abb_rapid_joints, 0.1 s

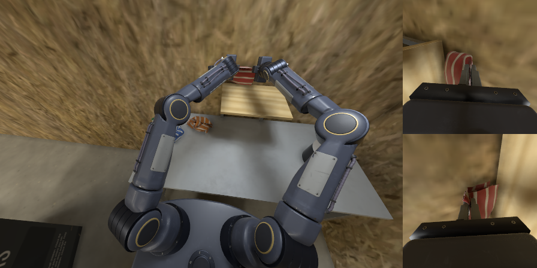R joints 10 52 39 52 -74 29 -60, 817 -181 426, 90 13 -42, -42 0 -91, 5. L joints -21 66 20 33 -75 37 -42, 816 -49 427, 90 -12 -41, 42 0 91, 4. Torso joints 584. Base. Head 8 52. Camera 49 9 790, 61 9 -79, 14 -99 0
T_ROB_R: MoveAbsJ [10.5,51.6,39.4,52.4,-73.6,28.6,-59.6], vmax, fine, tool0;
T_ROB_R: g_MoveTo 4.9;
T_ROB_L: MoveAbsJ [-21.0,65.7,19.6,33.3,-74.8,36.7,-42.2], vmax, fine, tool0;
T_ROB_L: g_MoveTo 3.8;
Set_torso [583.6];
Set_base [0.0,0.0,0.0];
Set_head [8.0,52.0];

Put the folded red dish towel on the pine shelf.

T_ROB_R: MoveAbsJ [10.3,52.5,38.6,52.1,-74.2,27.5,-58.9], vmax, fine, tool0;
T_ROB_R: g_MoveTo 4.5;
T_ROB_L: MoveAbsJ [-21.2,67.2,19.2,31.7,-74.9,36.8,-42.4], vmax, fine, tool0;
T_ROB_L: g_MoveTo 0.0;
Set_base [0.0,-0.1,0.0];
Set_head [7.9,51.9];
